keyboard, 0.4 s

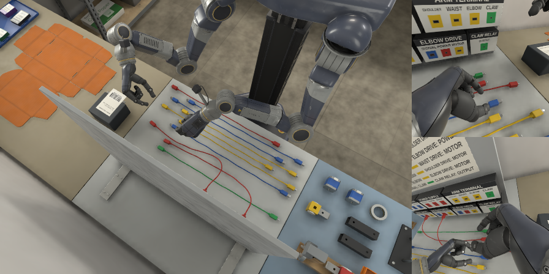R -230 831 494, 72 55 -42, -60 20 -77, 12, tips 15 28 125, 15 66 126, 6 44 74, -10 40 66, -22 39 60. L -129 986 461, -50 80 34, 56 0 83, 12, tips 15 -28 124, 16 -65 125, 6 -44 74, -10 -40 66, -22 -39 60. Base. Camera 1056, -2 92 38, 100 3 0

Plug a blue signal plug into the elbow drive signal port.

R> a38 r31 w49 k6 q13 j18 x1 L> a3 f7 w1 x1
